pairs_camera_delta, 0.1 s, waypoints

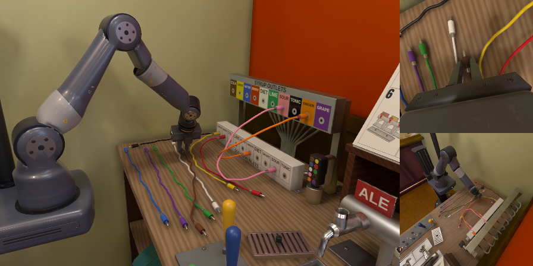R -69 61 1159, -16 66 73, 95 -11 31, 20. Base. Camera 1335, 0 -95 -32

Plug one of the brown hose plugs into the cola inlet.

position x=+0 y=+4 z=+1 rotation rx=+0.0 ry=+0.1 rz=+0.0 | base forward=+0 left=+0 turn_left=+0.0
